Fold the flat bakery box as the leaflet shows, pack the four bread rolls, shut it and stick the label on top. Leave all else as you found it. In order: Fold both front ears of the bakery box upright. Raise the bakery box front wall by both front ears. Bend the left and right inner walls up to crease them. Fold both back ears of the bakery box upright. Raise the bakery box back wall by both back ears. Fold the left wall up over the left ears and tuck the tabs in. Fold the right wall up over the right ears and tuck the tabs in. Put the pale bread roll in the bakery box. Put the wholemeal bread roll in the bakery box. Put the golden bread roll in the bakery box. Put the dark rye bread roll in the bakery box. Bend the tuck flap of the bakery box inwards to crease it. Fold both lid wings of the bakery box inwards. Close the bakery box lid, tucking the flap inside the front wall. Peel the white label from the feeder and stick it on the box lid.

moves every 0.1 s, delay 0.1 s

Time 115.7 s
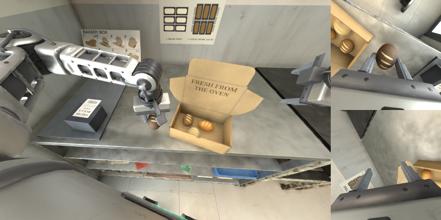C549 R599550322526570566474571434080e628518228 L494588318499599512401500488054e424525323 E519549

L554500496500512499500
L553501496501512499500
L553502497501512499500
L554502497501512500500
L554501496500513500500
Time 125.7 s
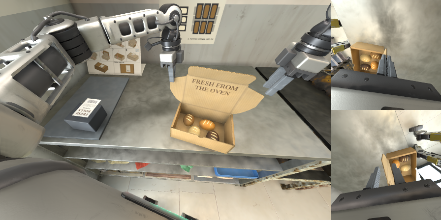C549 R590558327489599502463498407033e613501255 L510569358509599494537502593002e442521327 E519549

hold
R501518505499498500497
R503534509498496500500
R502531507498497500488
R500517502
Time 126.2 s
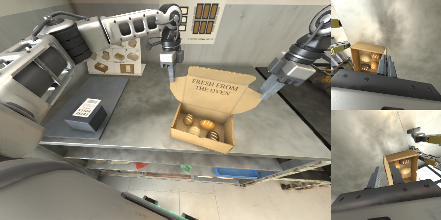C549 R590567329489599499467495406019e612505259 L510569358509599494537502593002e442521327 E519549

R499506500
R500502500
hold
R500500501500500500482
hold
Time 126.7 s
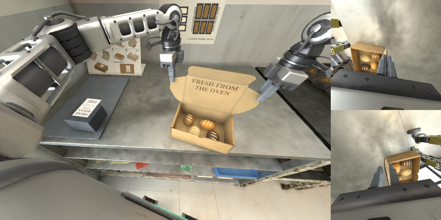C549 R590569329489599499467495406018e612507260 L510569358509599494537502593002e442521327 E519549

hold
hold
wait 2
R499500499500506500500 L500503499500492501500
R498500497499512500500 L501502496499484501500
R497500497500516500500 L501502494499481501500
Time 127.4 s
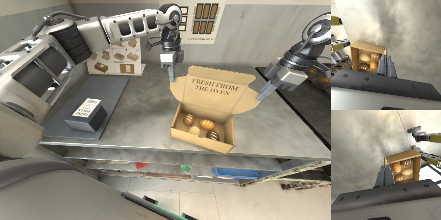C549 R590569329489599500461495408002e612506260 L510569358508599494530503595002e442521327 E519549

R496500497500518499500e501493495 L501502495500480501500
R495499498500519499500e500492496 L502502495501480500500
R494499498500519499500e500493496 L502502495501480500500
R493500498500520499500 L503502496501480500500
R492500499500519500500 L504502496500480501500
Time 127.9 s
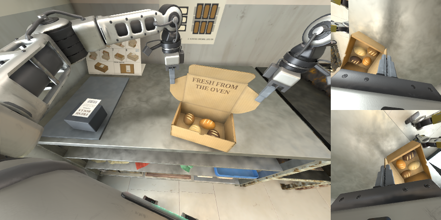C549 R588569327491600502432496426002e613504258 L510569355509600497495504600002e440520327 E519549

R492500500500519500500 L504502496501480501500
R492499500500519499500 L505502496501480500500
R491499500501519499500 L505502496501480500500
R491500500501519499500 L506502496501480500500
R490501500501519499500 L506502495502480500500
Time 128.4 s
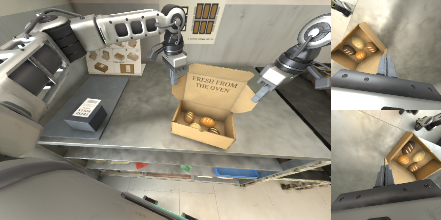C549 R584569326494600505411497455002e612501257 L512568352508600500460503591002e440520327 E519549

R490501500502518499500 L506503495503481500500
R489501500503518499500e495490500 L506503495503481499500
R489501500503518499500 L507504495503481499500
R489501501502519499500 L507504495503480499500
R490501502502519500500 L508504495503481499500
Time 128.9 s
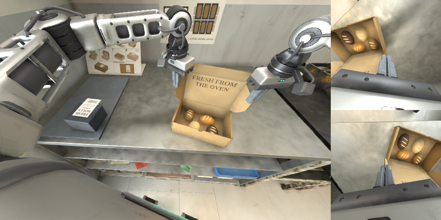C549 R580569326499599511401501489002e610497257 L515569349507599508430499572002e441518327 E519549

R490502501504518500500 L508505496504481498500
R489503500505517499500 L507506496505482497500
R489504500506517499500e498499502 L507506495506482496500
R489505500507517499500e500501501 L506507495507482496500
R491506498509514499500 L505509494509486495500
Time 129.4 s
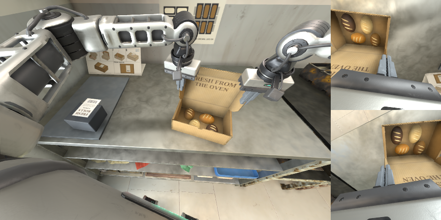C549 R574571326506598520403502523002e608494258 L518570346508598519410499544002e442518327 E519549

R493508495511510498500e502500497 L502510492511490495500e496499499
R494511492514505496500e509509495 L499513491514494494500
R495513490516501495500e513517495 L497516491517498494500
R496515490517500494500e510517498 L496517490518500494500
R496516491517500495500e506516502 L496518491518500494500
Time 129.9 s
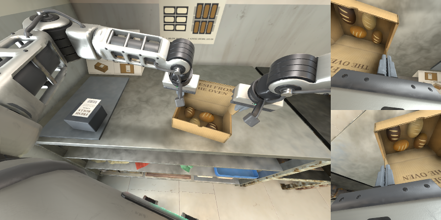C549 R571577322517588544406500535002e611497256 L518576341516588544405500532002e439519327 E519549

R496516492517500495500e506525505 L496518492518499494500
R497517494516500494500e506533508 L497519493518499495500
R498518495517500494500e502533511 L497519495518500495500
R498517496516499495500e498527512 L498518496517500495500
R498510498510499497500e499517507 L499511498510499496500
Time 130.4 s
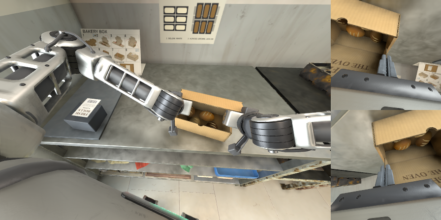C549 R569586318526566570406500535002e614511259 L517586337525567570406501533002e440527327 E519549

Re499506502 L500504500
R499500500
L500500501501500501500
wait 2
L500500501501499500518
hold
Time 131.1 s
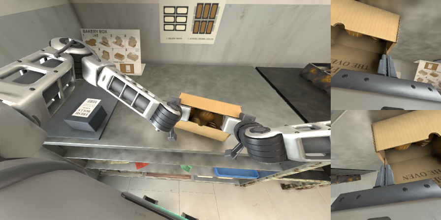C549 R569588318527562574406499535002e613516261 L516588337526562574405501533002e441530327 E519549

hold
L500500500500500500500
R500500500 L498498498499501501500
L489488490496502502500
L480478484492502504500
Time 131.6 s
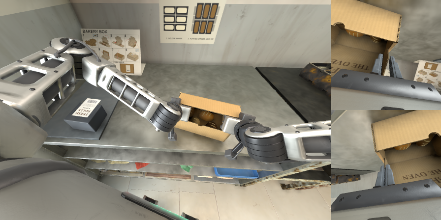C549 R569588318527562574406500534002e613516261 L516587337526562574405501533020e441530327 E519549

L474477496488502506500
L475479512485501506500
L487475522484500506500
L502470525485500505507
L516475527486500505500e513481502
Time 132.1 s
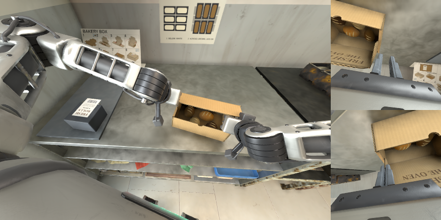C549 R569588318527562574406500534002e614515261 L506577337522577560406499535020e425519323 E519549

L524486529486500505520e527486506
L530501528489500504500
L533514524492500503519
L532527517495500502500
R500500500500500501518 L530535512498500501536
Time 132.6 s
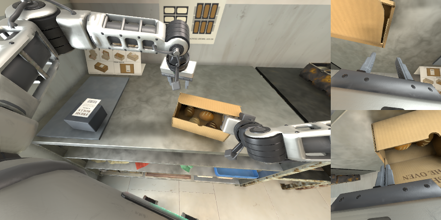C549 R569588318527562574406500534002e613516261 L517570351515591539406500535056e439514326 E519549

L530537516502499500500
R500498497 L531535523504500499500
R502488483496501501500 L530534525506500498500
R506476469491501502500 L527533524507500497500
R515468470488500503500e523480453 L517527516505500498500
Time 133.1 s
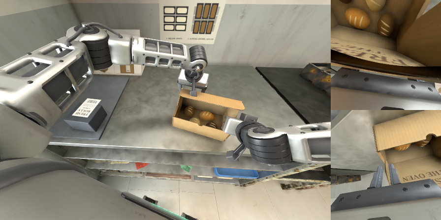C549 R569586315526564572406499535020e615514259 L536588363514591540406500535096e458525327 E519549

R521464480487500504500e523481444 L506521508
R515457491489500504500e511477456 L500516500499500501500
R501451499492500503500e501472475 L497511493496500502500
R489452504494500502500e491472495 L497507493
R480460508494500502500e486472509
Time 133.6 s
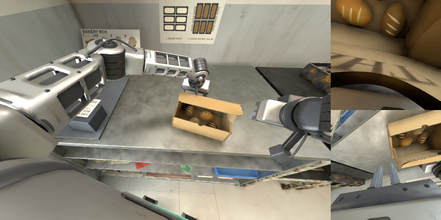C549 R575564306522578558406500535020e622501237 L540598367515591540406500535096e464531326 E519549

R468478513e476475529
R456495518e468479545
R451507519e462486551 L498503500500500500500
R450511518e459492549
R451514517e457498545
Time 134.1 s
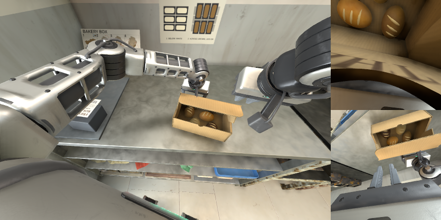C549 R559554312520582554406501535020e608489254 L540598366515591539406500535096e464531326 E519549

R455515515e459502538 L499502499
R472510509e475503522
R491504503e492502507
hold
R501500500
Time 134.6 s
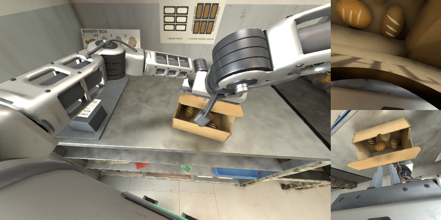C549 R538560319521582554406501535020e591489270 L540598366514591539406500535096e464531326 E519549

hold
R500503499
R498518492500499500500
R496533487500498500500
R497533490502498500500
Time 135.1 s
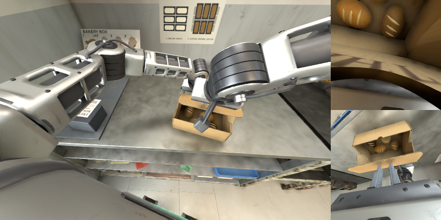C549 R538565317520582554406500534020e591491271 L540598366514591538406500535096e464531326 E519549

R499527497503499499500e493512511
R503524506505500498500e492512511
R505524514506500498500e493515511
R506521517506500498500
R506518516506500498500 L500501500
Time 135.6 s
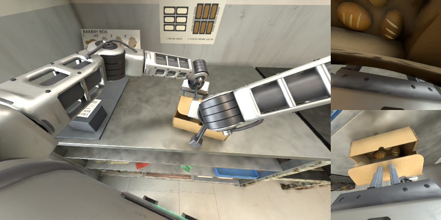C549 R538578318521577560406500533020e588499277 L540599366514591539406500535096e464532326 E519549

R505516513507500498500 L497503498501499500500
R504517509506500497500 L496505496502498500500
R502518504505501498500 L496508498504499499500
R500517501505501499500 L498511501506500499500
R500517499503500499500e490513507 L499513504509501498500
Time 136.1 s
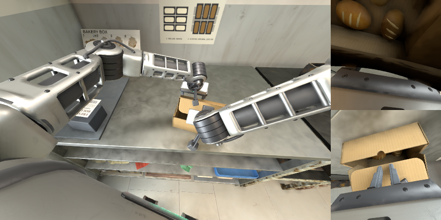C549 R540588323524569568406500533020e585507282 L539599366515589543405501533096e463532327 E519549

R500516498 L500514506512501497500
R500510499 L500512504
L500510500503501500500
R501500502 L499509499
hold
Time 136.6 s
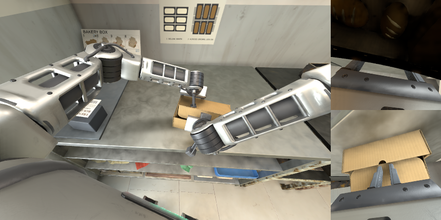C549 R540594322524567570405500533020e582512285 L539601368520582554405501533096e461533327 E519549

L499508500501500502500
R502500503500499500500 L499508502502499501500
R505498501500498500500 L499508505503498501500
R513487490498499500500 L499507505
R520473479497500501500 L500507503
R524462483498500501500e529465472
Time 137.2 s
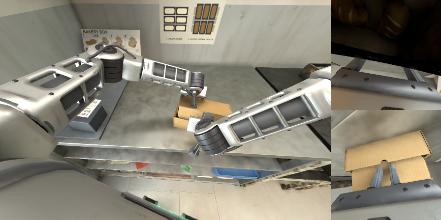C549 R542592320523568570405500531020e586510283 L539601369518581556405500531096e462534326 E519549

R525461495498500500500e529463467
R525476518497500501500e524477472 Le501500501
R523497534496500501500e516495485 L498505504500500500493
R514519524494500502500e507508499 L487497516
R503533504492500503500e503518507 L474487529499500501476
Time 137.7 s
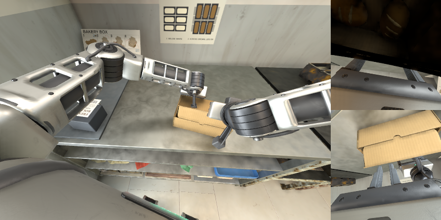C549 R555578323522572566405500531020e599497269 L539601370518581556405500531089e462533327 E519549

R497532495490500503500e504522507 L466474527
R498526494488500504500e507521503 L463467516499499500486
R500520496487500504500e505514501 L459470508498495500500
R500517497486500504500 L456477504495491501500
R499512499488500503500 L458489499493487501500
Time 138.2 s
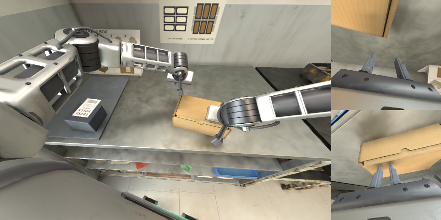C549 R555593322516584551405500531020e601506271 L521588380515582555404500528051e446525328 E519549

R500504500491500503503 L462497495492485502500
R505487505495500502500 L465502492492484502500
R513473512497500501503 L465502492492484502500
R524476519497500501500 L465502492491484502500
R532487526497500501504e509497490 L465502492491484502500
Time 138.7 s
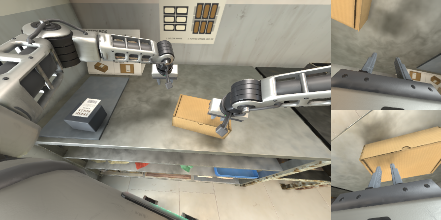C549 R557592323512592538405500531026e603504269 L502586377501589546400500504051e435522326 E519549

R536494530497500501500e506502495 L466502493492484502500
R534494528497500501500 L466502492492484502503
R521496517 L466501491491484502500
L466501491491484502500e488497496
L466501492492484502500e487497495
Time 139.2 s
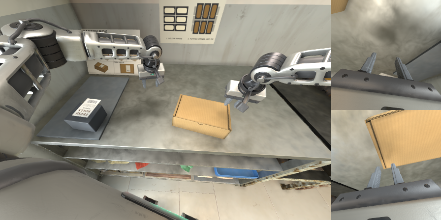C549 R574585337510594533405500531030e607504266 L483587373487595529404494474054e427522324 E519549

L466501492492484502500e487500495
L466502491491484502500e486501494
L467501491491484502500
L467501491491484502500
L467500491492484502500
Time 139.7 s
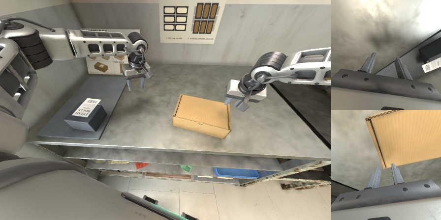C549 R574585337510594533405500531030e607504266 L463587368477597506418484446054e419521321 E519549

L467501491492484502500
L467501491491484502500
L467501491491484502500
L468501491492485502500
L469500491492485502500
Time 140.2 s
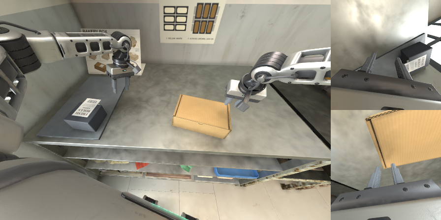C549 R574585337511594533405500531030e606504266 L446587364476596485436472428054e413522318 E519549

L468500491492484502500
L468500491492484502500
L468500491491484502503
L469500492491484502500
L469500492492484502500
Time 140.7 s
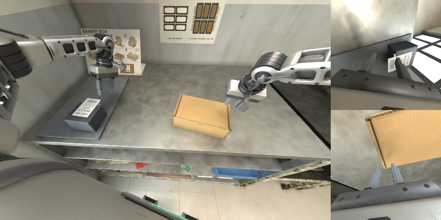C549 R574585337511594533405500531030e607504266 L427587358481590461463457418055e408524315 E519549

L469500492492484502500
L471500492492486502500
L483500495495492501500
hold
L500500500500500501500
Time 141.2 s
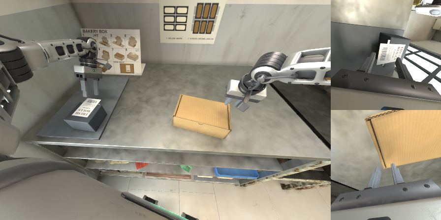C549 R574585337511594533405500531030e607504265 L412587354491583446486445418057e408527314 E519549

hold
L499502499500500500500
L495513493
L492524487499499500500
R500500500 L493522488
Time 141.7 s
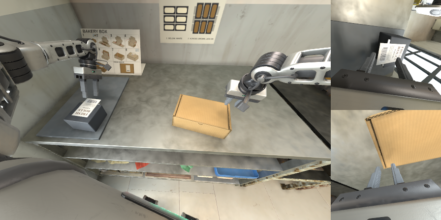C549 R574585337510594533405500531030e606504266 L411589353491583446486445418057e406527314 E519549

L497511493500500500488
L501492500
L501479504
L501482504
hold
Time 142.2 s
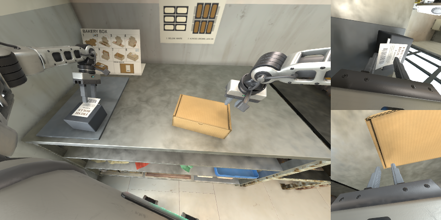C549 R574585337511594533405500531030e607504266 L410591351491583445487444418045e404528312 E519549

hold
L500500500500500500460
L500500500500500500460
L500500500500500500467
hold
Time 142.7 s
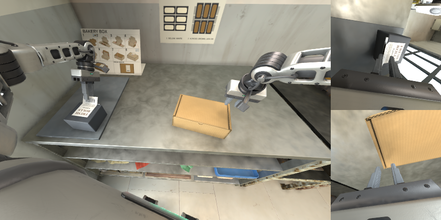C549 R574585337511594533405500531030e607504266 L410589351491583445487444418003e404527312 E519549

hold
hold
L500499500
L500494499504500500500e491492494
L499487496508500499500
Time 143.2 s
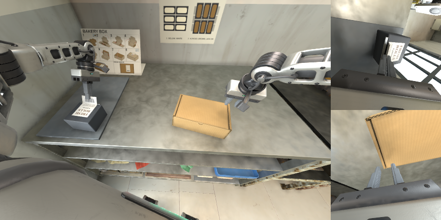C549 R574585337511594533405500531030e607504265 L410589351491583445486444418000e404527312 E519549

L498481490511500498500
L498475486513500498500
L498462488512500498500
L501454492510501498500
L508463495508507498500
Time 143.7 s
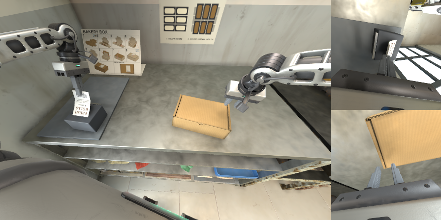C549 R574586337511594533405500531030e607505266 L409574346493593465485464408000e391523298 E519549

L516477496506513498500
L521490497504517498500
L523497497503518498500
L523500498503519498500
L522500498503519497500
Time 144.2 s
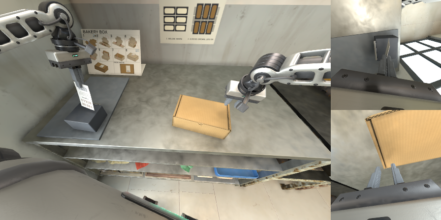C549 R574586337511594533405500531030e606505266 L419566344489597477459474413000e388521295 E519549

L523500498503518497500
L523500497503518498500
L523500497503518499500
L523500498502518499500
L523500497501519499500
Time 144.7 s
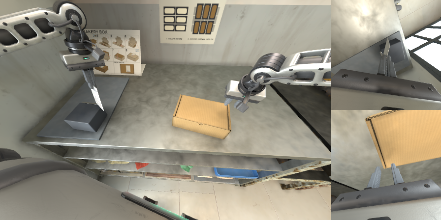C549 R574586337511594533405500531030e606505266 L431565342486598487430481431000e390521297 E519549

L523500496500519500500e508493509
L523500496499518500500
L523500497499518500500
L522500497500519501500
L522500496500519501500
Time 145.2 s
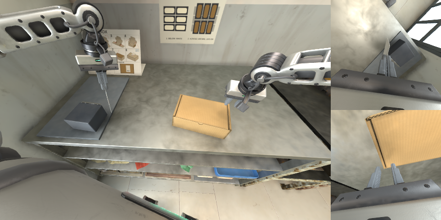C549 R574585337511594533405500531030e606504266 L443565341482598491412481457000e395518303 E519549

L523500496499518500500
L523501496499518500500
L522501496500519501500
L522500496500519501500
L522500496500519500500
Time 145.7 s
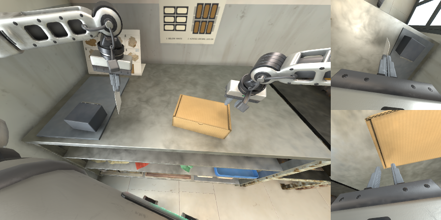C549 R574585337511594533405500531030e607504266 L455565338479598498403479490000e401516309 E519549

L522501495500519500500
L521501495500518501500
L521501495500518501500e514494509
L522501495500519501500
L522501495500519501500
